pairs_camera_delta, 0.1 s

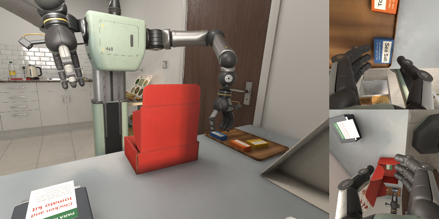R -263 -82 504, 22 97 11, -43 -1 90, 45, tips 0 -32 144, 23 31 146, 0 31 146, -23 31 146. L 262 86 847, -10 98 20, -88 1 -48, 58, tips 0 39 145, 23 -37 146, 0 -37 147, -23 -37 146. Base. Camera 1146, 3 -97 -22

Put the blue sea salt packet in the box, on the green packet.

R: position x=+0 y=+0 z=+0 grip=+1 thumb thumb_x=+0 thumb_y=+0 thumb_z=+0 index index_x=+0 index_y=+0 index_z=+0 middle middle_x=+0 middle_y=+0 middle_z=+0 | L: position x=+0 y=+23 z=+5 grip=+1 thumb thumb_x=+0 thumb_y=+0 thumb_z=+0 index index_x=+0 index_y=+0 index_z=+0 middle middle_x=+0 middle_y=+0 middle_z=+0 ring ring_x=+0 ring_y=+0 ring_z=+0 | base forward=+0 left=+0 turn_left=+0.0
